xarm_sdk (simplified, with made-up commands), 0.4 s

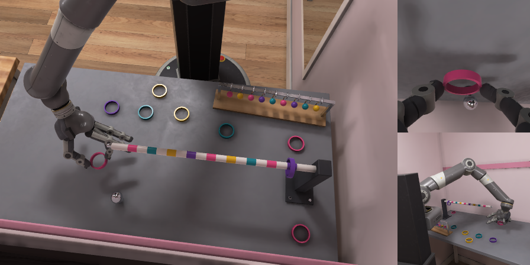R 532 -459 869, 57 20 -80, -13 98 15, 50, tips 0 -40 176, 30 115 165, 0 33 178, -30 115 165. Base. Camera 881 -191 1784, -37 7 -92, 20 98 0
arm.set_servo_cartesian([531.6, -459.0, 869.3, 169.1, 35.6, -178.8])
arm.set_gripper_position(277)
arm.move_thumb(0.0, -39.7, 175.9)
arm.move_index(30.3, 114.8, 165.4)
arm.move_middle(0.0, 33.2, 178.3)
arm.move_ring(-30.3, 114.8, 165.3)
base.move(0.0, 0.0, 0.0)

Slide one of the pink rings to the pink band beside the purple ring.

arm.set_servo_cartesian([470.2, -431.2, 915.1, 144.2, 31.5, -200.7])
arm.set_gripper_position(194)
arm.move_thumb(0.0, -34.5, 175.0)
arm.move_index(30.3, 114.1, 165.9)
arm.move_middle(0.0, 26.2, 176.3)
arm.move_ring(-30.3, 110.2, 167.7)
